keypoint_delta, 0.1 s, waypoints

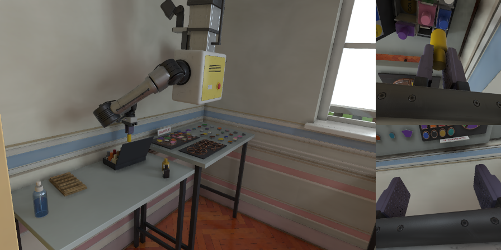R -10 57 1771, 0 100 0, -52 0 -86, 94. L -343 460 1444, 0 100 0, -77 0 64, 17. Base. Camera 1476, 2 26 97, 100 -7 0

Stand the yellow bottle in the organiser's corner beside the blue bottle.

R500500500 L515545529511499492485500514 B500500500
